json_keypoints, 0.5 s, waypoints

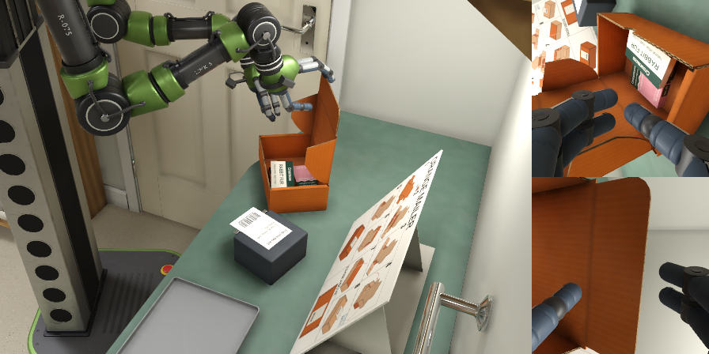R 581 -35 273, 76 35 -54, 50 23 84, 65, tips 0 -42 145, 12 40 147, -12 40 146. L 484 74 144, 35 -80 -48, -5 50 -87, 6, tips 0 12 146, 12 -11 147, -12 -11 147. Base. Camera 437 -1145 908, 2 78 -62, 100 -1 2
{"right": {"points": [488.9, -76.4, 338.6, 559.6, -44.4, 237.8, 601.5, -25.3, 308.8], "thumb": [0.0, -41.6, 145.1], "index": [11.5, 40.1, 146.6], "middle": [-11.5, 40.1, 146.5]}, "left": {"points": [441.8, 170.3, 201.6, 483.3, 80.2, 132.8, 484.6, 67.5, 155.1], "thumb": [0.0, 11.9, 145.5], "index": [11.5, -10.9, 146.5], "middle": [-11.5, -10.9, 146.6]}, "base": [0.0, 0.0, 0.000]}

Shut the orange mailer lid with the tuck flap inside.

{"right": {"points": [488.5, -76.7, 339.0, 559.1, -44.5, 238.0, 601.2, -25.3, 309.6], "thumb": [0.0, -41.9, 145.2], "index": [11.5, 40.8, 146.5], "middle": [-11.5, 40.6, 146.4]}, "left": {"points": [447.4, 160.0, 177.7, 489.1, 70.2, 108.6, 490.4, 57.3, 131.1], "thumb": [0.0, 12.1, 145.6], "index": [11.5, -11.2, 146.7], "middle": [-11.5, -11.2, 146.7]}, "base": [0.0, -0.1, 0.000]}
